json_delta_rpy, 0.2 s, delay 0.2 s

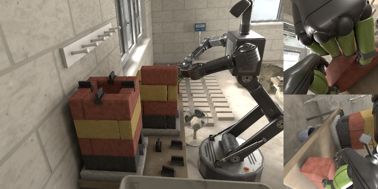R 457 -186 92, 60 -2 -80, 5 100 1, 32, tips 16 15 125, 15 79 125, 6 45 63, -10 43 56, -22 42 51. L 560 -192 87, 46 -2 -89, 5 100 0, 33, tips 15 -12 124, 15 -77 125, 6 -43 73, -10 -40 65, -22 -39 58. Base. Camera 457 1477 813, 16 -88 -44, -99 -14 -7

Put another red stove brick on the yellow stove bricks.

{"right": {"position": {"x": -0.2, "y": -0.5, "z": 6.2}, "grip": 0.17}, "left": {"position": {"x": 1.0, "y": -0.5, "z": 6.6}, "grip": 0.18, "thumb": {"thumb_x": 0.0, "thumb_y": -1.4, "thumb_z": -0.5}, "index": {"index_x": 0.5, "index_y": 1.2, "index_z": -0.6}, "middle": {"middle_x": 0.0, "middle_y": 0.0, "middle_z": -1.0}, "ring": {"ring_x": 0.0, "ring_y": 0.0, "ring_z": -1.3}, "little": {"little_x": 0.0, "little_y": -0.5, "little_z": -1.1}}}
